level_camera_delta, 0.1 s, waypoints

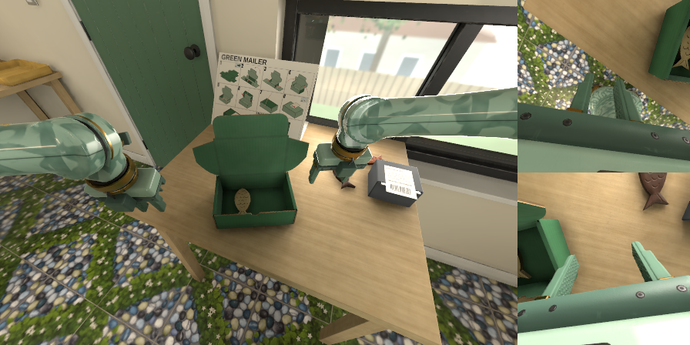R 187 390 360, -2 98 21, 100 0 7, 78. L -239 368 254, 1 98 21, 100 -1 0, 30. Base. Head 0 46. Camera 505, 0 72 70, 100 0 0

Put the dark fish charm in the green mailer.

R579515586501500500500 L500500500501500501500 B500500500 E499501
